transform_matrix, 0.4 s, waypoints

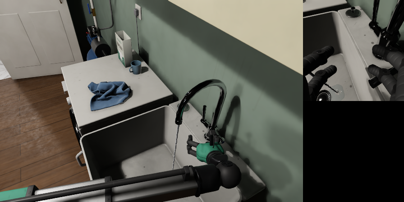R 12 -895 943, 80 -30 -52, -35 -94 0, 59, tips 18 -38 147, 18 37 147, -18 32 146, -18 -37 147. Camera -335 -511 1617, 66 -32 -68, -44 -90 -1
matrix: 0.490 -0.347 0.800 0.012 -0.178 -0.938 -0.298 -0.895 0.854 0.004 -0.521 0.943; gripper: 0.059; thumb: 0.018 -0.038 0.147; index: 0.018 0.037 0.147; middle: -0.018 0.032 0.146; ring: -0.018 -0.037 0.147

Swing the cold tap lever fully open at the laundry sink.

matrix: 0.516 -0.347 0.783 0.012 -0.191 -0.938 -0.290 -0.893 0.835 0.000 -0.550 0.934; gripper: 0.060; thumb: 0.018 -0.037 0.147; index: 0.018 0.038 0.147; middle: -0.018 0.032 0.147; ring: -0.018 -0.038 0.147
